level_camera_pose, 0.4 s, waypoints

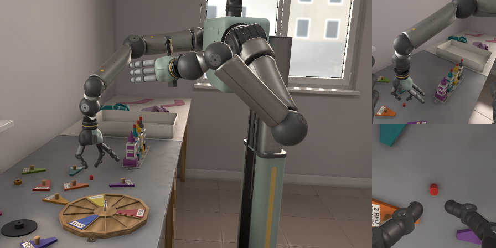R -357 519 1455, 1 100 0, 85 -1 53, 24, tips 0 -22 145, 23 102 129, 0 20 147, -23 102 129. L -97 123 1248, -50 16 85, 86 -4 51, 126, tips 0 76 145, 23 -74 147, 0 -74 147, -23 -74 147. Base. Camera 585, 1 23 97, 100 -4 0
R411630614501600500585499553024t500500500i500500500m500500500r500500500 L476531562450516585586496551126t500500500i500500500m500500500r500500500 B500500500

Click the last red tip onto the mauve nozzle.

R410641614500600500585500553025
